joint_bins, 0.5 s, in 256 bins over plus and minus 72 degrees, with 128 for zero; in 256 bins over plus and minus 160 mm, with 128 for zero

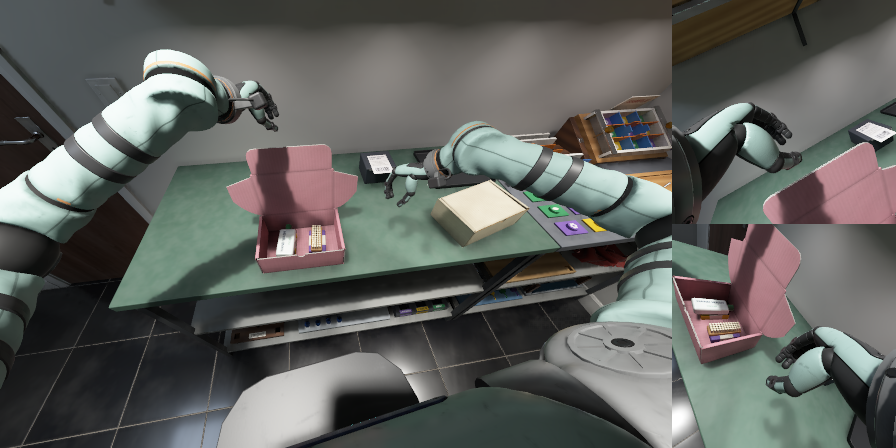R joints 39 80 -32 118 99 -66 45, 452 -263 209, -8 19 -98, 93 37 0, 22, tips 13 22 104, 18 56 105, 4 56 105. L joints 76 38 -44 98 63 -77 90, 584 -9 368, 29 -46 -84, -92 10 -38, 22, tips 13 -22 104, 17 -57 105, 3 -57 105. Torso joints 317. Base. Head -14 47. Camera 99 -23 592, 62 -16 -77, -24 -97 1

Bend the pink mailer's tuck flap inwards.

127 128 128 128 128 128 127 69 128 128 128 128 128 128 128 128 128 128 128 128 128 128 128 128 69 128 128 128 128 128 128 128 128 128 128 128 128 128 128 128
